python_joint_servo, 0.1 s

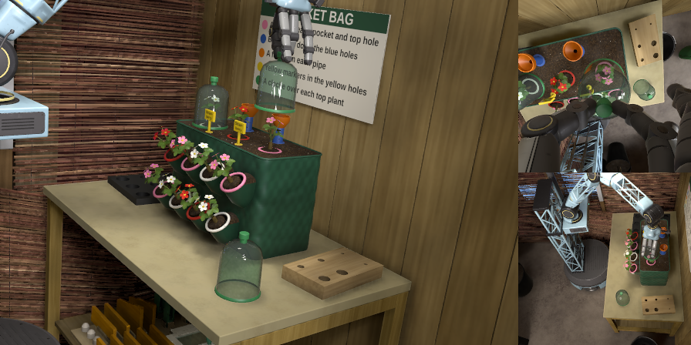R joints 12 36 -44 70 24 83 58, 655 -452 554, 0 0 -100, -36 -93 0, 18, tips 0 -23 175, 30 95 176, 0 19 178, -30 102 174. Torso joints 520. Camera -540 -1615 682, 68 68 -27, 72 -68 11
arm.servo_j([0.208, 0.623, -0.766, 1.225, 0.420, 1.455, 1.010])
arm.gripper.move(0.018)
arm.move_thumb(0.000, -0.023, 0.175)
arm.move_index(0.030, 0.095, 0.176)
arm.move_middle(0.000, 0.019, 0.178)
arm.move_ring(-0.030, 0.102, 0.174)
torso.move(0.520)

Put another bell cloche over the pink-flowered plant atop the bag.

arm.servo_j([0.205, 0.624, -0.764, 1.244, 0.421, 1.436, 1.006])
arm.gripper.move(0.003)
arm.move_thumb(0.000, -0.010, 0.172)
arm.move_middle(0.000, 0.000, 0.170)
arm.move_ring(-0.030, 0.108, 0.170)
